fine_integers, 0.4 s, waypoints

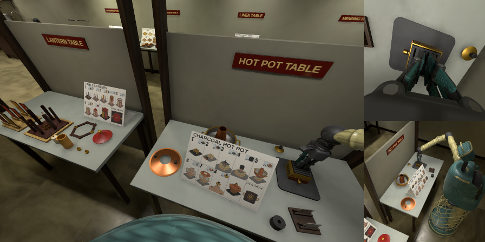R 721 -490 127, 1 1 -100, 100 -3 1, 11. Base. Camera 130 23 813, 71 22 -67, 29 -96 0
72067,-49032,12693,-22575,-21828,-213,1099,0,0,0

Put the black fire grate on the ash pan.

72065,-48974,11642,-22578,-21837,-196,3,3,0,0
